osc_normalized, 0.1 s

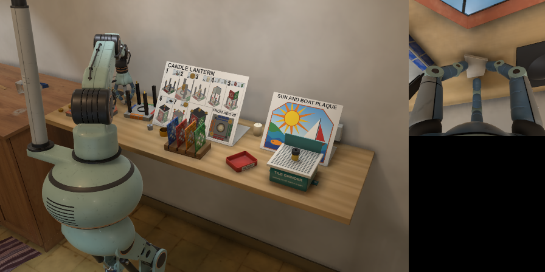R 579 342 25, 0 0 -100, 76 65 1, 36, tips 0 -27 146, 23 14 146, -21 13 145. Base. Camera -868 -815 848, 78 38 -51, 43 -90 -2

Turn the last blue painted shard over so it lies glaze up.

[0.000, 0.000, 0.000, 0.000, 0.000, 0.000, 0.26, 0.000, -0.020, 0.002, 0.017, 0.011, 0.003, -0.016, 0.008, 0.004, 0.000, 0.000, 0.000]
